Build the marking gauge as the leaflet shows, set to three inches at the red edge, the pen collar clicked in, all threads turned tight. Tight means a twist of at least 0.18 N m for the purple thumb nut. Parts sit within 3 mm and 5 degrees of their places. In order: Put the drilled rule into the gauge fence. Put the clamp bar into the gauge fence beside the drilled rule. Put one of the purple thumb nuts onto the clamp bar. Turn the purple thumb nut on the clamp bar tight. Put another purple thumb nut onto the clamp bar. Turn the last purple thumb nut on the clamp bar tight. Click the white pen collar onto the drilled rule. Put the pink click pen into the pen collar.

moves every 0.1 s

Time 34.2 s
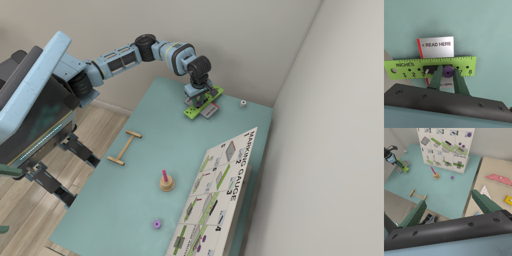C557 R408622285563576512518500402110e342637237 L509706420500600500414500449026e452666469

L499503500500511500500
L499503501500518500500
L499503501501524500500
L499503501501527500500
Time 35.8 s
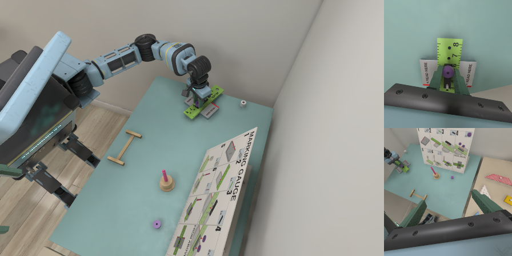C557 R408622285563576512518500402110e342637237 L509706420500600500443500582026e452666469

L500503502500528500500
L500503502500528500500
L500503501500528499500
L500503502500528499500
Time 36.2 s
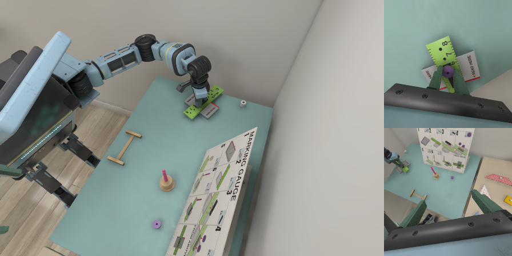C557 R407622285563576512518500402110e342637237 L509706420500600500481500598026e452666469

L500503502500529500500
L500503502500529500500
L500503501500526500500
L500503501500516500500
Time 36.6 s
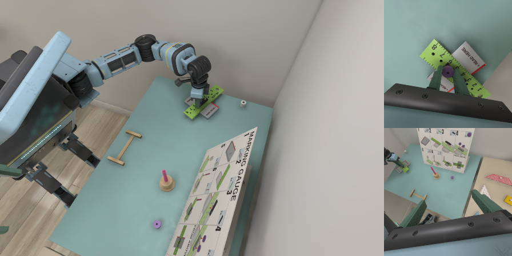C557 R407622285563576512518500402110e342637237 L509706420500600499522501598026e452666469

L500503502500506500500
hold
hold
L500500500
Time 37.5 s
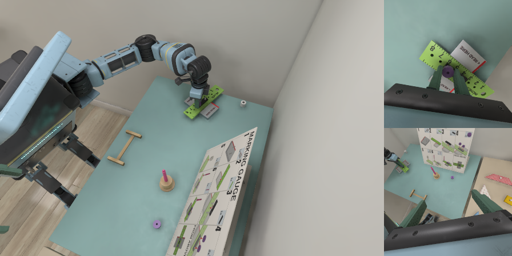C557 R408622285563576512518500402110e342637237 L509706421500600500525500597033e452666469

L500501501500472500500
L500500500500454500500
L500499500500445500500
L500498500500443500500
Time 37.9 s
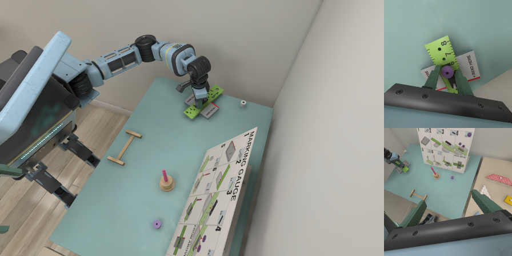C557 R408622285563576512518500402110e342637237 L509706421500600500467500594037e452667469

L499499500500443500500
L499499499499444501500
L500499499499444501500e500498500
L500500499500443500500
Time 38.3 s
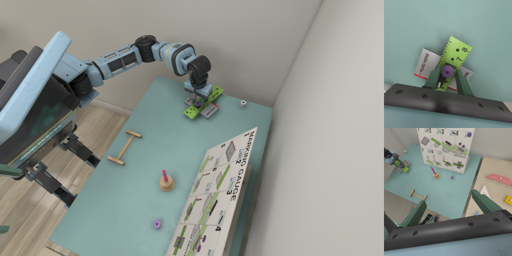C557 R408622285563576512518500402110e342637237 L509706421500600500408500538037e452667469

L500500500500443500500
L500501500500446500500
L500500500500461500500
L500500499500478500463
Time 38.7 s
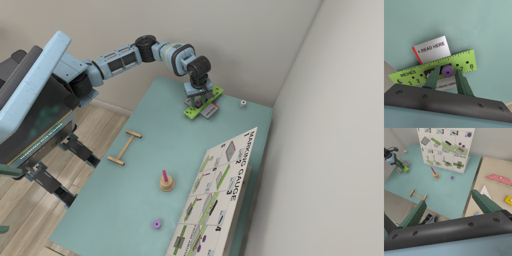C557 R408622285563576512518500402110e342636237 L509706420500600500406500466037e452667469

L500500500500490500500
hold
L500500500
hold
hold
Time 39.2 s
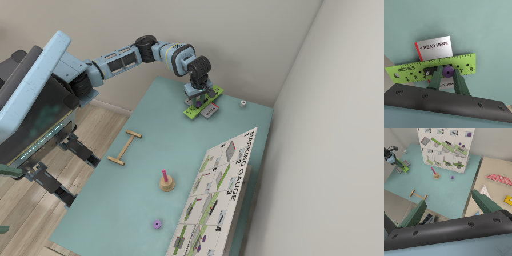C557 R408622285563576512518500402110e342636237 L509706420500600500409500457027e452667468

L500501500500512500500
L500501500500524500500
L500502500500528500500
L500503500500528500500e500497501
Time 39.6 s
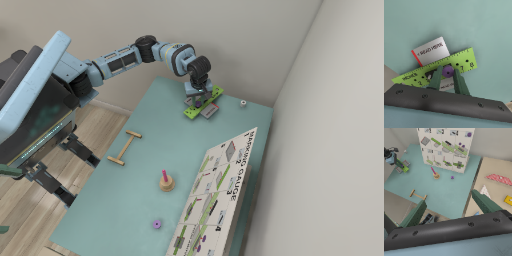C557 R408622285563576512518500402110e342636237 L509706420500600500401500484027e452667468

L500503501500528500500
L500503501500528500500
L500503501500528500500
L500503501500528500500
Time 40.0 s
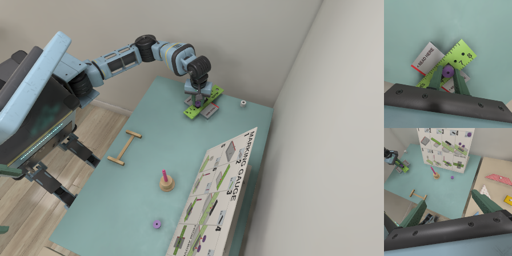C557 R408622285563576512518500402110e342637237 L509706420500600500403500525027e452666469

L500503501500528500500
L500503501500528500500
L500503501500528499500
L500503501500528499500
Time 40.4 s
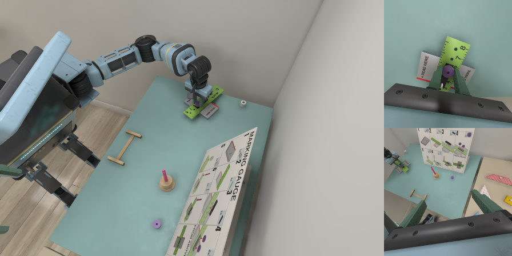C557 R408622285563576512518500402110e342637237 L509706420500600500422500562027e452667469

L500503501500528500500
L500503501500528500500
L500503501500528499500
L500503501500528499500
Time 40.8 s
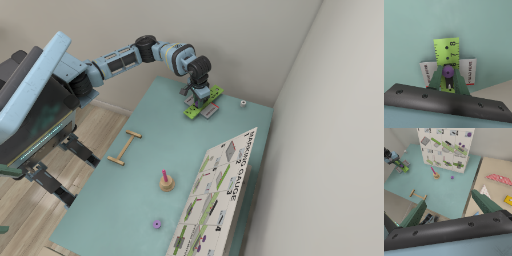C557 R408622285563576512518500402110e342637237 L509706420500600500449500586027e452667469

L500503501500528500500
L500503501500528500500e499496502
L500503501500528500500
L500503502500528500500
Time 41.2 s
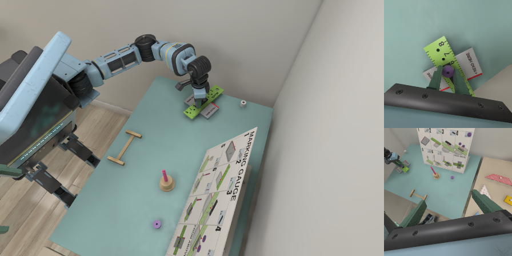C557 R407622285563576512518500402110e342637237 L509706420500600500494500600027e452666469

L500503502500528500500
L500503502500526500500
L500503502500516500500
L500503502500506500500
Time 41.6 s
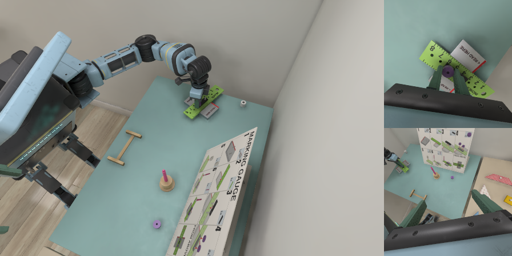C557 R407622285563576512518500402110e342637237 L509706420500600500529500596027e452666469

hold
hold
L500500500500500500500
hold
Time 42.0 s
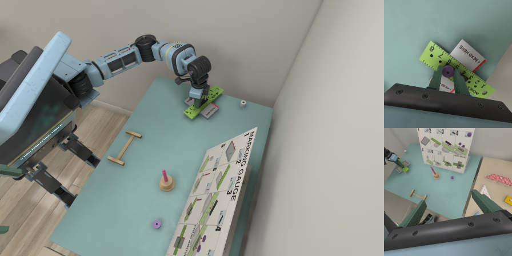C557 R408622285563576512518500402110e342637237 L509706420500600500530500595027e452666469

hold
hold
L500501501500496500510
L500502502500488500500
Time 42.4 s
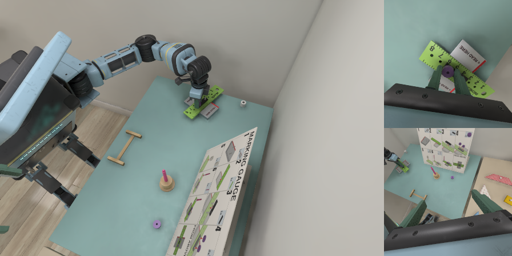C557 R408622285563576512518500402110e342637237 L509706421500600500526500597036e452666469

L500503502500470500500
L500501500500453500500
L500500499500445500500
L500500499500444500500
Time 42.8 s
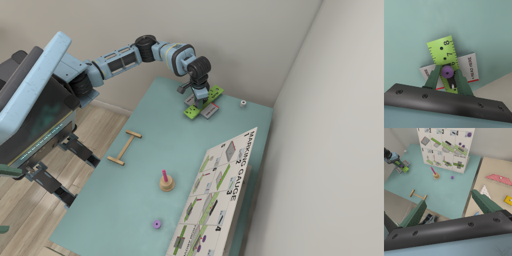C557 R408622285563576512518500402110e342637237 L509707421500600500459500591037e452667469

L500500500500444500500
L499500500499443500500
L499500499499443500500e499496502
L500500500500443500500
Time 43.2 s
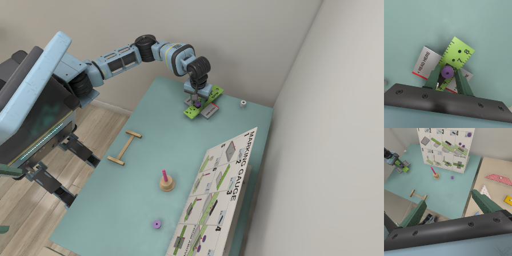C557 R408622285563576512518500402110e342637237 L509707420500600500404500530037e452667469

L501499500500443500500
L500500500500446501500
L500500499500461501500
L500501499500478500463
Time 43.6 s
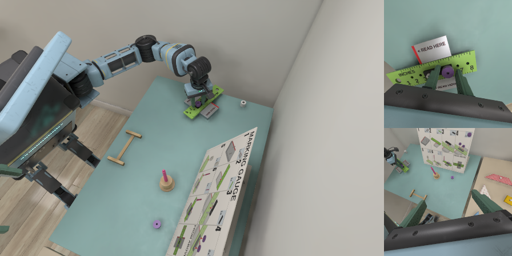C557 R408622285563576512518500402110e342637237 L509707420500600500406500467037e452667469

L500500500500490499500
hold
hold
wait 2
L500500500500512500500
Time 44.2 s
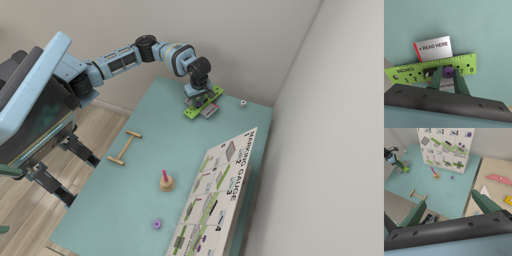C557 R408622285563577512518500402110e342637237 L509707420500600500409500459027e452667469

L500501500500524500500
L500502501500528500500
L500502501500528500500
L500502501500528500500
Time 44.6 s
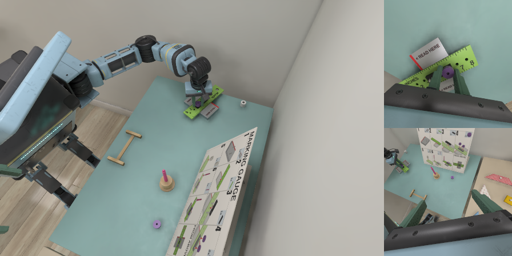C557 R408622285563576512518500402110e342637237 L509707420500600500400500496027e452667469

L500502501500528500500
L500502501500528500500
L500502501500528500500
L500502501500528499500
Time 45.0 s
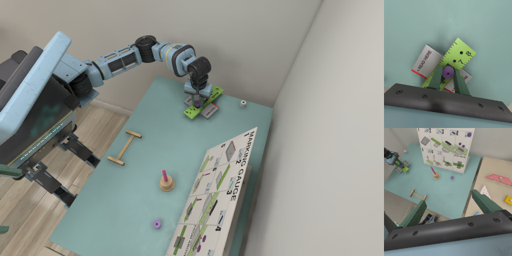C557 R408622285563576512518500402110e342637237 L509707420500600500407500537027e452667469

L500502501500528499500
L500502501500528500500e499496502
L500502501500528500500
L500502501500528499500
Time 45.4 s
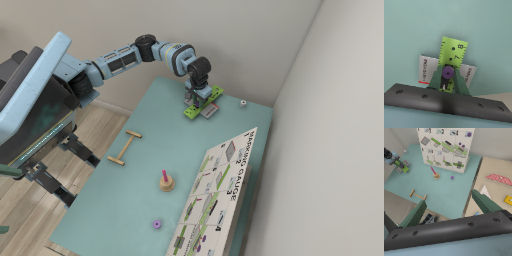C557 R408622285563576512518500402110e342637237 L509707420500600500430500572027e452666469

L500502502500528500500
L500502502500528500500
L500502502500528500500
L500502502500528500500
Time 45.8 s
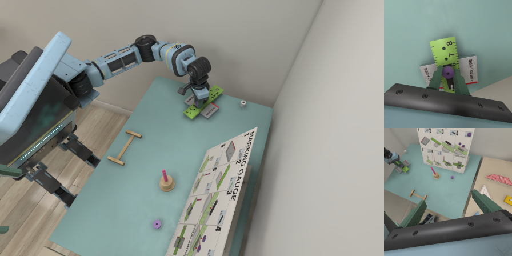C557 R408622285563576512518500402110e342637237 L509707420500600500465500594027e452667469

L500502502500528500500
L500502502500528500500
L500502502500527499500
L500502502500527500500
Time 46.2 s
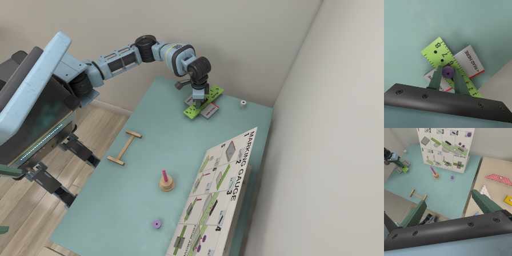C557 R408622285563576512518500402110e342637237 L509707420500600500506500600027e452667469

L501502502500526500500
L501502502500517500500
hold
hold
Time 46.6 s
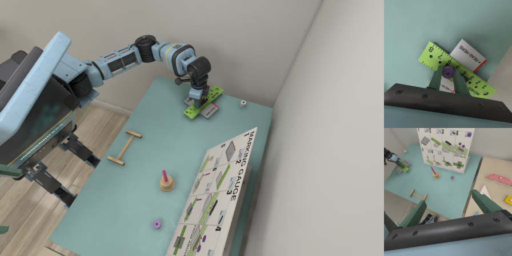C557 R407622285563576512518500402110e342637237 L509707420500600500531500595027e452667469

hold
L500500500500500500500
hold
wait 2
L500501501500495500510
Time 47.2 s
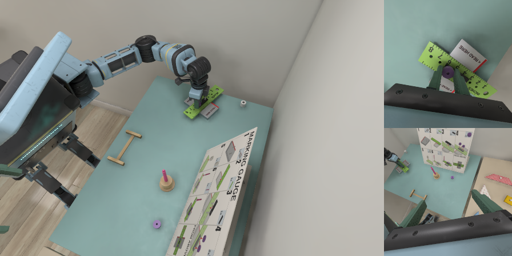C557 R408622285563576512518500402110e342637237 L509707420500600500532500595027e452667469

L500502502500488500500
L500502502500471500500
L500501500500454500500
L500500499500445500500
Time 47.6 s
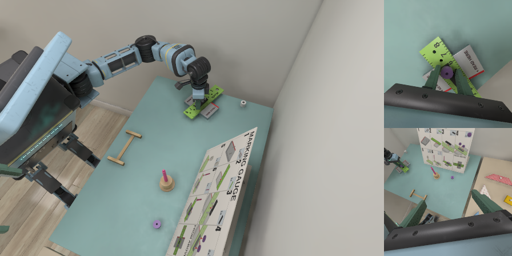C557 R408622285563576512518500402110e342637237 L509707421500600500491500600037e452667469

L500500499499443500500
L500500500499443500500
L500500500500443501500
L500500499500443501500e500498500
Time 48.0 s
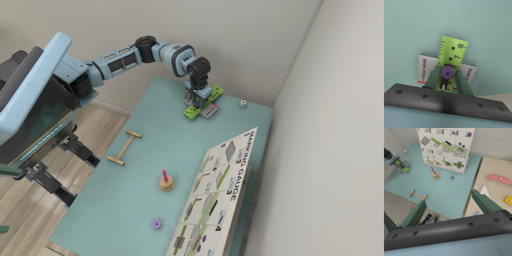C557 R408622285563576512518500402110e342637237 L509707421500600500419500559037e452668469

L500500499500443500500
L500500500500444500500
L500500500500447500500
L500500500500461500500
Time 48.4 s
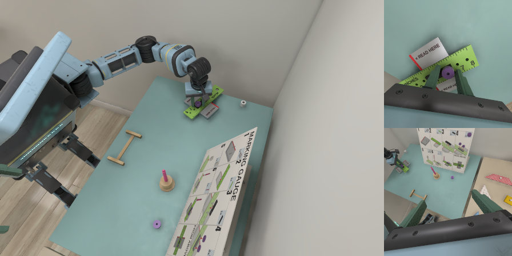C557 R408622285563576512518500402110e342637237 L509707421500600500402500481037e452668469

L500500499500477500463
L500500500500490500500
L500500500
hold
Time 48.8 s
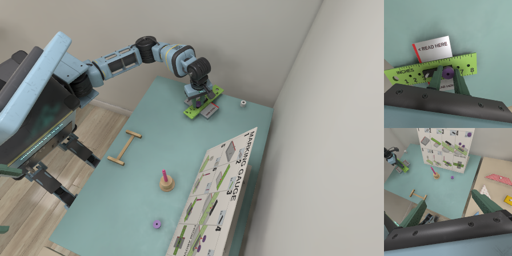C557 R408622285563576512518500402110e342637237 L509707420500600501408500461026e452668469

hold
hold
L500501500500512500500
L500502500500523500500
L500502500500528500500
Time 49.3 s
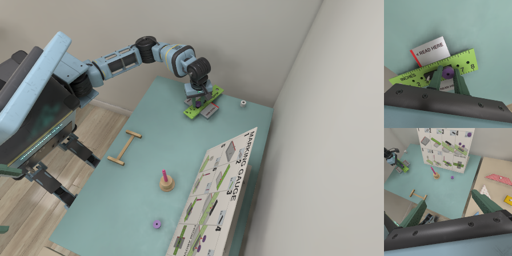C557 R408622285563576512518500402110e342637237 L509707420500600500402500481026e452668469

L500503500500528500500
L500503501500528500500
L500503501500529500500e499496502
L500503501500529500500
